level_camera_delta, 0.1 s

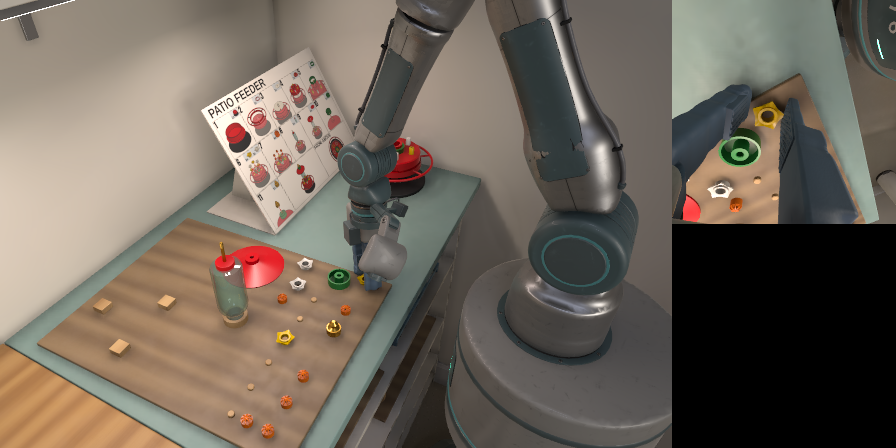R 59 672 696, 5 99 -14, 33 -14 -93, 34. Base. Camera 694, -1 61 79, 100 1 0

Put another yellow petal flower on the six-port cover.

R500501500500500500495 B500500500
